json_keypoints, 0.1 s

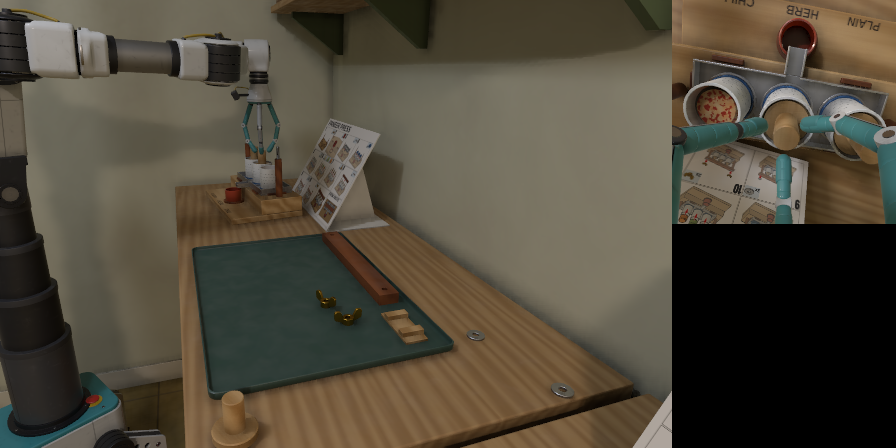R 689 -110 181, -1 -1 -100, 68 74 -1, 35, tips 0 -24 199, 21 12 200, -21 12 199. Base. Camera -258 -1252 426, 71 62 -32, 66 -75 1
{"arm": {"points": [690.1, -108.7, 301.2, 670.6, -130.1, 181.5, 708.1, -89.4, 180.9], "thumb": [0.0, -23.8, 199.0], "index": [21.3, 11.9, 199.7], "middle": [-20.9, 11.8, 199.2]}, "base": [0.0, 0.0, 0.000]}

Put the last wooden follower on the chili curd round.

{"arm": {"points": [664.1, -137.7, 335.7, 644.4, -159.0, 216.0, 682.2, -118.3, 215.5], "index": [21.2, 12.0, 199.7], "middle": [-21.3, 11.9, 199.2]}}
